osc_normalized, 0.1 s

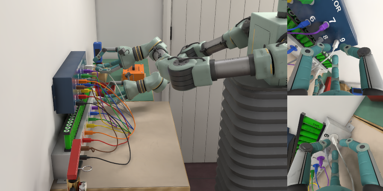R 686 -250 64, 97 1 -26, -26 0 -97, 26, tips 0 -21 147, 18 10 147, -18 11 147. L 700 -131 246, 96 1 -27, 27 0 96, 27, tips 0 21 147, 18 -11 146, -19 -11 147. Base. Camera 549 1194 635, -2 -93 -37, -100 2 0

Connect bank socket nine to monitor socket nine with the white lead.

[-0.037, -0.008, 0.045, 0.000, 0.083, 0.000, 0.62, 0.000, 0.000, 0.000, 0.000, 0.000, 0.000, 0.000, 0.000, 0.000, -0.033, 0.015, 0.042, -0.012, 0.090, 0.000, 0.62, 0.000, 0.000, 0.000, 0.000, 0.000, 0.000, 0.000, 0.000, 0.000, 0.000, 0.000, 0.000]
